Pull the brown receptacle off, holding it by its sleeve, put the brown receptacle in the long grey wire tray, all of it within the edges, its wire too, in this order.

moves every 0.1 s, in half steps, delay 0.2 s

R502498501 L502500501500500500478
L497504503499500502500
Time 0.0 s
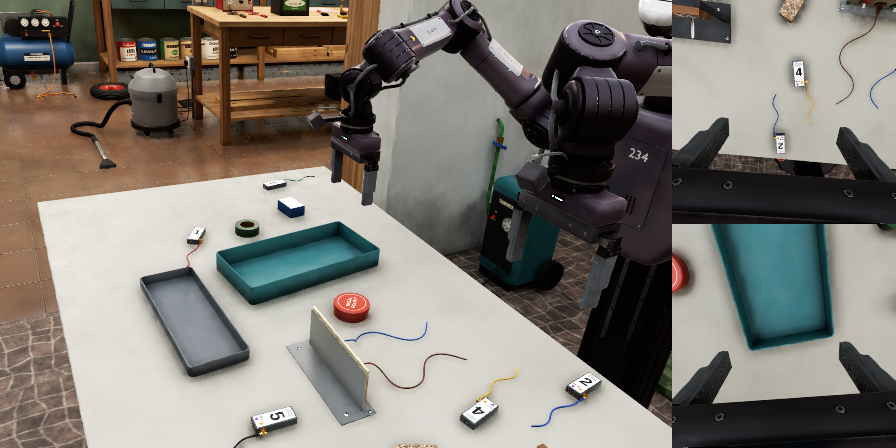C526 R518614518500600500451500587110e570536572 L575589402500600500451500587110e648526428

L486514508497500505460e497504497
L467530516496500507460e493510492
L445544527493502512460
R502500499 L431556533491502517464
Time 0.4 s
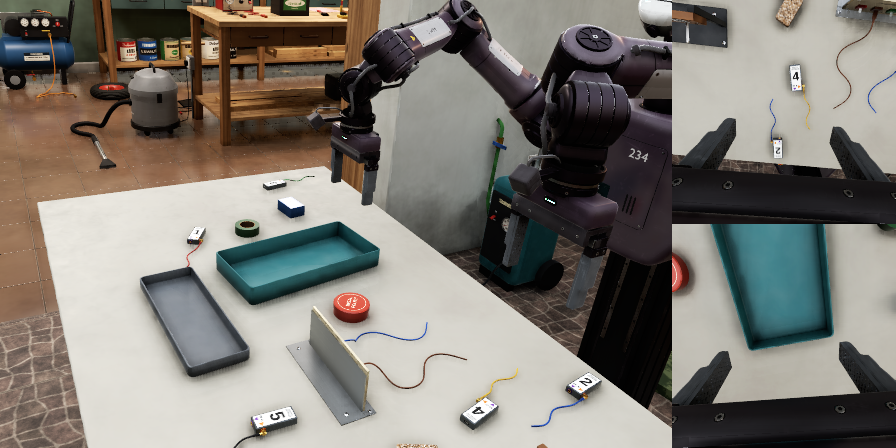C526 R518614518500600500451500587110e570536572 L572592403498600498451500587089e648526427

L423562536491502519460
L419562537491502519471
L418562539489502520500e453552491
L420562539489502520500e450560492
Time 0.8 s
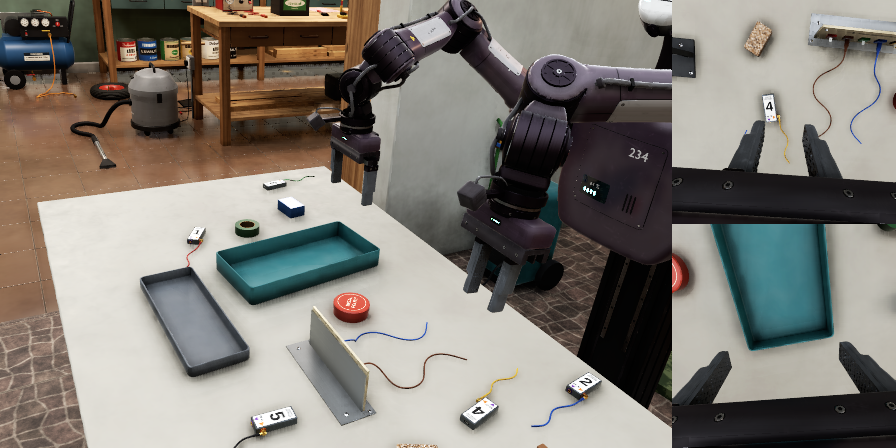C526 R518614518500600500451500587110e570536572 L554606411484598491453500588024e642534423

L421562536489502520500e449558503
L426556533491502519500e450556509
L438548529493502517500e458550513
L454536522493502512500
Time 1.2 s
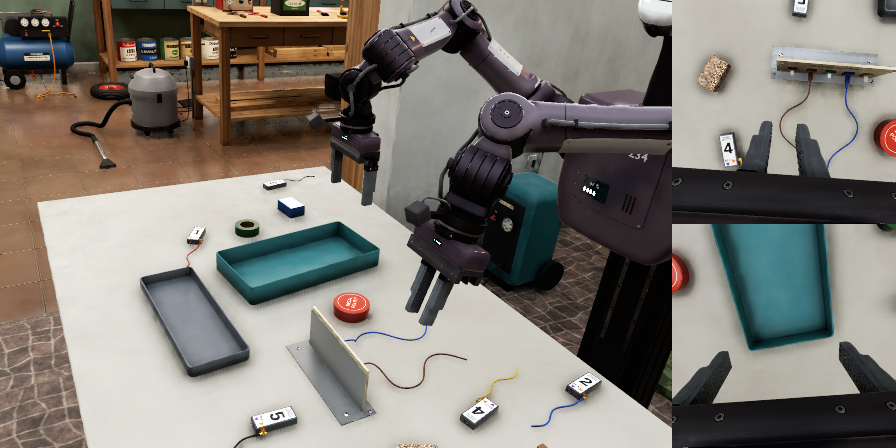C526 R518614518500600500451500587110e570536572 L538619419472595485454500589024e634543423

L471522515497500509500
L487510506497500505500
hold
hold
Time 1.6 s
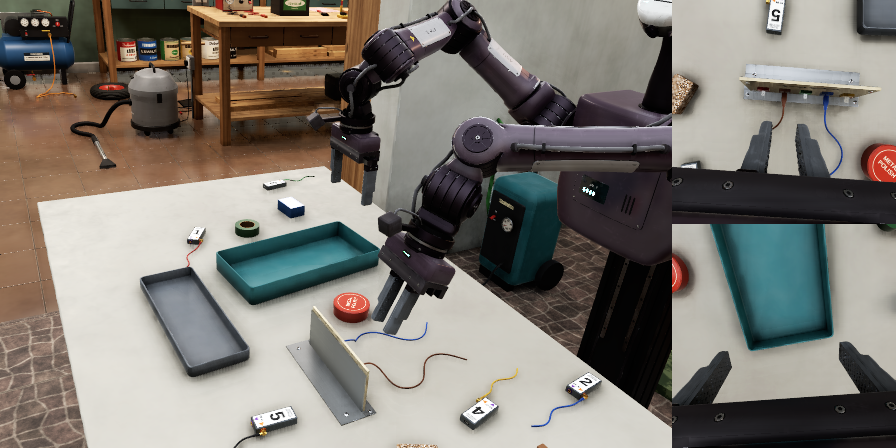C526 R518614518500600500451500587110e570536572 L528626423464592482454500589024e627550425

hold
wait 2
L506498498
L508496498
hold
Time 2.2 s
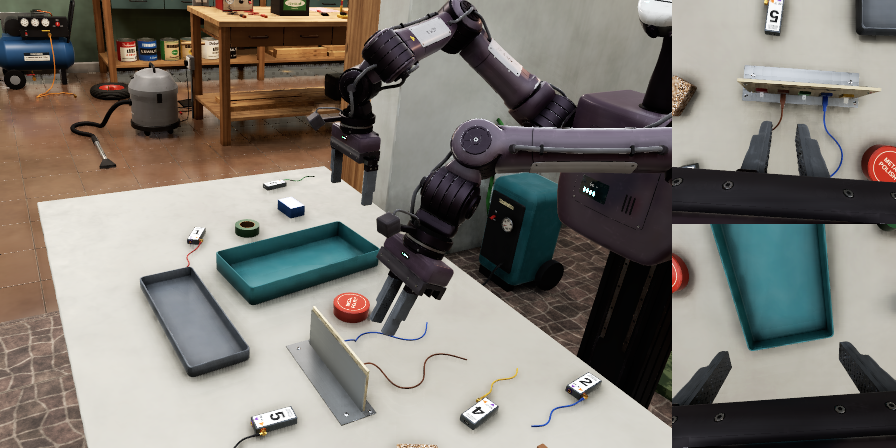C526 R518614518500600500451500587110e570536572 L528626423464591481454500589024e627551425

hold
hold
L499506498
L495512497
L489522493501498502500e484532501
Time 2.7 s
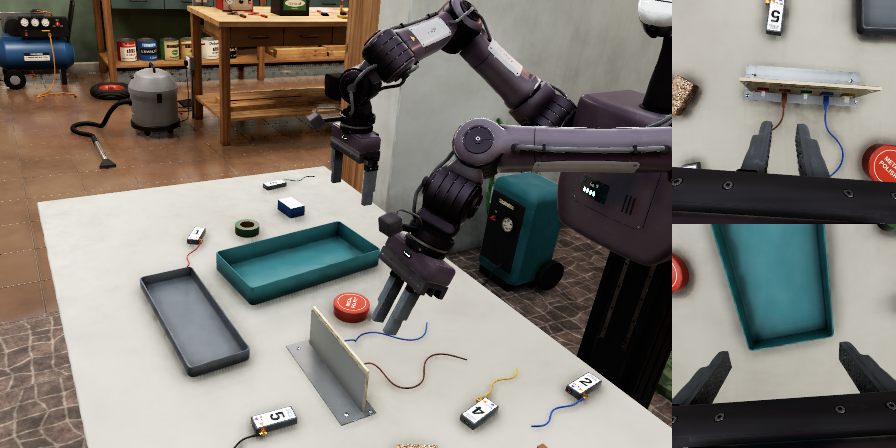C526 R518614518500600500451500587110e570536572 L529626423464591481454500589024e627550425

L486532489e478540503
L483538486500498500500
L482538489
L485534492
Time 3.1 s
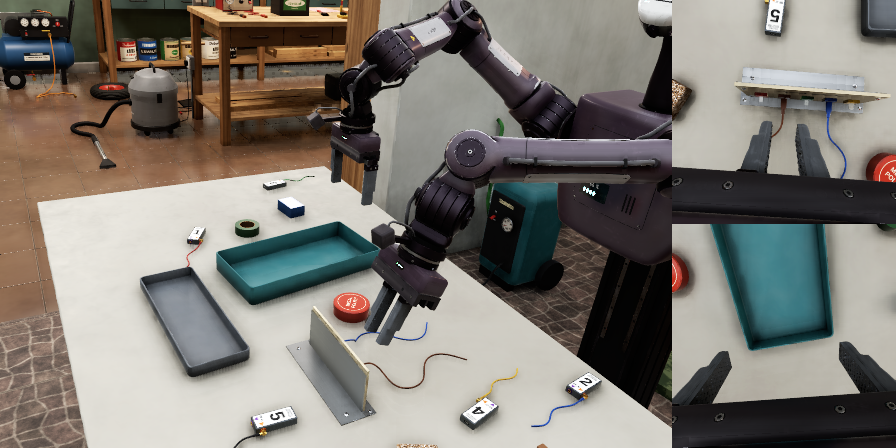C526 R518614518500600500451500587110e570536572 L526631422464591481454500589024e625556425

L489530491501498502500
L491524492
L494518493
L497512497
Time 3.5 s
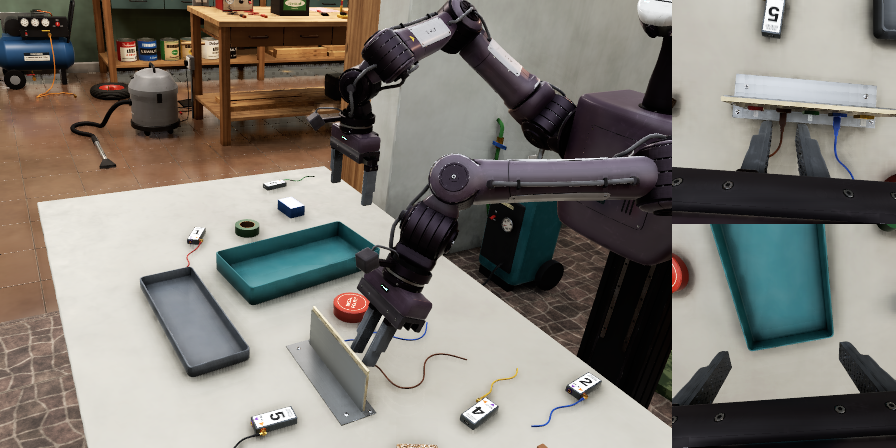C526 R518614518500600500451500587110e570536572 L521639420464591481453500588024e621562428

L499506498
hold
hold
L504498499500500500476
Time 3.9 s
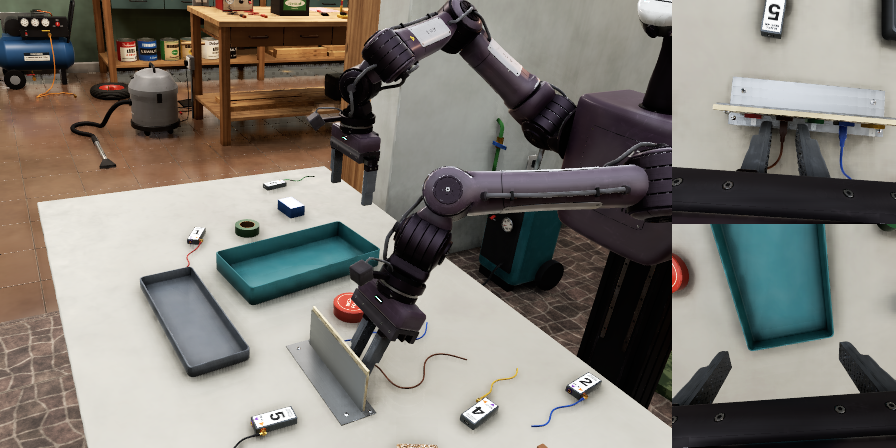C526 R518614518500600500451500587110e570536572 L520642419464591481452500588024e619565429

hold
L504500501
hold
hold
hold
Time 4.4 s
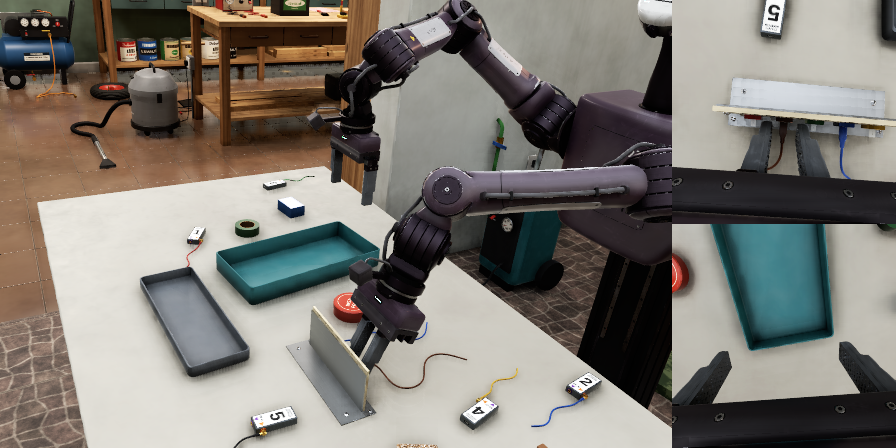C526 R518614518500600500451500587110e570536572 L520642419464591481452500588024e619565429

hold
hold
L507498504
L512498507
L517498509
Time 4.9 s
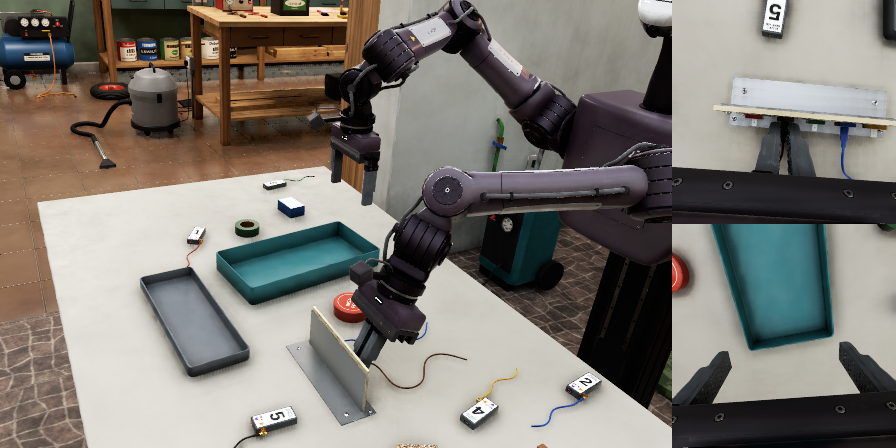C526 R518614518500600500451500587110e570536572 L520643418464591481452500588007e619565429

L525498513
L530498516
L530498516
L521498506
